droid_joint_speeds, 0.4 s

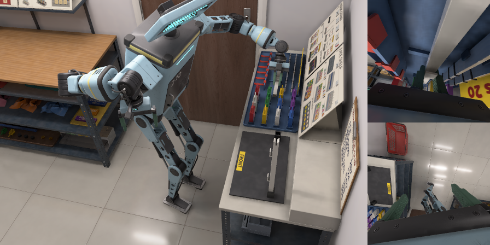R joints 60 128 -20 114 127 -103 63, 220 -508 434, 0 -1 -100, -82 -57 1, 110. L joints 58 64 -55 75 113 -67 96, 479 409 27, 12 -60 -79, 98 21 -1, 20. Torso joints 475. Base. Camera 949 -1276 1448, -40 59 -70, 87 48 -10

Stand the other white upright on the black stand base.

[0.00, 0.00, 0.00, 0.00, 0.00, 0.00, 0.00, 0.00, 0.16, 0.19, 0.10, 0.28, 0.01, -0.18, 0.28, 1.00, 0.000, 0.000, 0.000, 0.000]
